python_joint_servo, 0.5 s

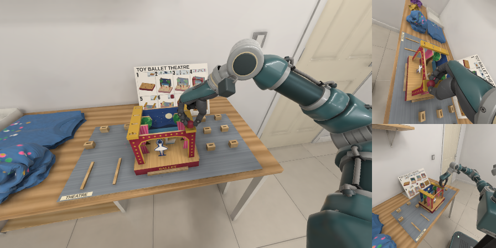R joints 96 66 -68 118 104 -74 3, 452 -143 230, 2 3 -100, 61 79 4, 13, tips 15 33 124, 24 62 125, 6 61 125, -10 43 56, -22 42 51. Torso joints 549. Base. Head -17 40. Camera 134 -29 500, 74 -22 -64, -29 -96 0
arm.servo_j([1.684, 1.152, -1.194, 2.060, 1.814, -1.288, 0.055])
arm.gripper.move(0.013)
arm.move_thumb(0.015, 0.033, 0.124)
arm.move_index(0.024, 0.062, 0.125)
arm.move_middle(0.006, 0.061, 0.125)
arm.move_ring(-0.010, 0.043, 0.056)
arm.move_little(-0.022, 0.042, 0.051)
torso.move(0.549)
base.move(0.000, 0.000, 0.000)
head.move(-0.296, 0.692)

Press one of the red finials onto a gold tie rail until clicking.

arm.servo_j([1.676, 1.153, -1.195, 2.064, 1.807, -1.282, 0.055])
arm.gripper.move(0.000)
arm.move_thumb(0.015, 0.046, 0.120)
arm.move_index(0.022, 0.055, 0.122)
arm.move_middle(0.006, 0.055, 0.123)
arm.move_ring(-0.010, 0.042, 0.056)
arm.move_little(-0.021, 0.041, 0.052)
head.move(-0.294, 0.692)
